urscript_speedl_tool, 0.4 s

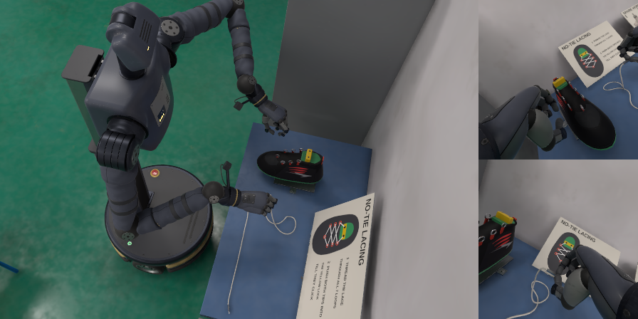R 158 1497 656, 53 85 7, 84 -50 -20, 0, tips 18 38 106, 19 52 108, 7 45 64, -10 42 57, -21 41 52. L 193 1482 931, 20 91 -37, -83 35 43, 6, tips 17 -32 107, 18 -62 107, 7 -44 74, -10 -40 66, -22 -39 59. Base. Camera 1637, 3 87 49, 100 -4 0

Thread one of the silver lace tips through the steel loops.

speedl(in_tool([0.162, -0.027, 0.004, -0.20, -0.02, -0.04]), a=5) # right
rq_move(255) # right
set_thumb([0.000, 0.000, 0.000]) # right
set_index([0.000, 0.000, 0.000]) # right
set_middle([0.000, 0.000, 0.000]) # right
set_ring([0.000, 0.000, 0.000]) # right
set_little([0.000, 0.000, 0.000]) # right
speedl(in_tool([0.019, 0.013, 0.005, 0.00, -0.05, -0.12]), a=5) # left
rq_move(254) # left
set_thumb([0.001, -0.012, -0.007]) # left
set_index([0.001, 0.011, -0.004]) # left
set_middle([0.000, 0.000, -0.004]) # left
set_ring([0.000, 0.000, -0.005]) # left
set_little([0.000, 0.000, -0.003]) # left
set_base([0.000, 0.000, 0.000])
